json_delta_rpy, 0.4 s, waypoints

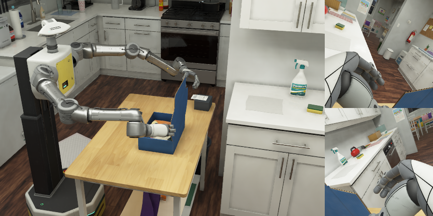R 827 -319 253, 4 88 -48, 100 -2 5, 40, tips 14 23 135, 25 78 136, 7 79 136, -11 79 131. L 870 272 254, -1 -88 -47, -100 3 -3, 40, tips 14 -23 134, 25 -79 135, 6 -78 136, -11 -79 131. Base. Camera 1169 -2017 1245, -18 87 -45, 98 21 0

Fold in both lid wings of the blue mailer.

{"right": {"position": {"x": 10.2, "y": 14.4, "z": -6.4}, "rotation": {"roll": 6.8, "pitch": 2.8, "yaw": -4.8}, "thumb": {"thumb_x": -0.2, "thumb_y": -0.1, "thumb_z": 0.0}, "middle": {"middle_x": -0.1, "middle_y": -0.7, "middle_z": 0.2}, "ring": {"ring_x": 0.0, "ring_y": -0.3, "ring_z": 0.0}}, "left": {"position": {"x": 1.9, "y": -14.4, "z": -7.2}, "rotation": {"roll": -5.8, "pitch": 1.9, "yaw": 1.0}, "thumb": {"thumb_x": 0.3, "thumb_y": 0.3, "thumb_z": 0.0}, "middle": {"middle_x": 0.0, "middle_y": -0.1, "middle_z": 0.0}, "ring": {"ring_x": 0.0, "ring_y": -0.1, "ring_z": 0.0}}}
